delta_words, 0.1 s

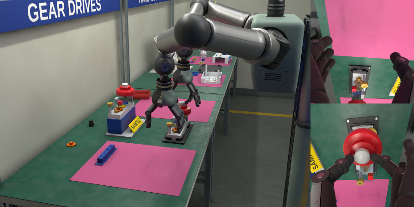R 115 505 1547, -4 100 0, 96 4 -28, 29, tips 0 -24 145, 23 78 145, 0 22 147, -23 78 145. L 29 506 1246, 0 100 0, -96 0 27, 105, tips 0 62 145, 23 -60 146, 0 -60 147, -23 -60 147. Base. Camera 642, 0 32 95, 100 1 0

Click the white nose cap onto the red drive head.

R up 9 near 1 tipright 1 open 13t500493500i500514492m500507500r500515491 L right 0 tipaway 0 close 1t500500500i500500500m500500500r500500500 B500500500
